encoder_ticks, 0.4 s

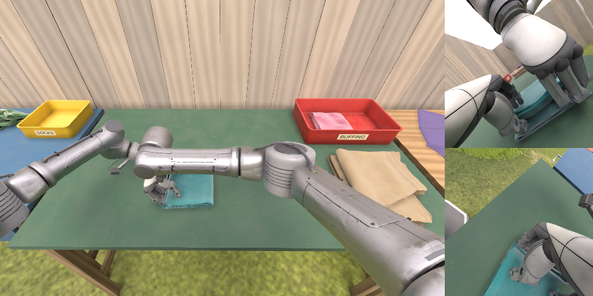R joints 71 2 -75 76 69 -78 -6, 542 176 36, 1 -48 -88, -3 88 -48, 34, tips 15 26 134, 25 76 136, 7 76 136, -12 76 131. L joints 46 47 -47 72 130 -62 -84, 654 186 35, 2 -48 -88, -3 88 -48, 33, tips 14 -25 135, 25 -75 135, 7 -75 135, -12 -76 132. Torso joints 741. Base. Head 0 43. Camera 139 3 645, 73 0 -68, 0 -100 0
2860,2072,1192,2913,2833,1158,1982,34,15,26,134,25,76,136,7,76,136,-12,76,131,2567,2587,1511,2869,3531,1345,1098,33,14,-25,135,25,-75,135,7,-75,135,-12,-76,132,741,0,0,2048,2049,2537

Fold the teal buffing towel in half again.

2857,2069,1201,2911,2831,1174,1978,32,14,26,134,25,75,136,7,76,135,-12,75,131,2574,2600,1501,2880,3516,1346,1114,35,14,-24,135,25,-75,135,7,-76,135,-12,-76,132,741,0,0,2048,2050,2537
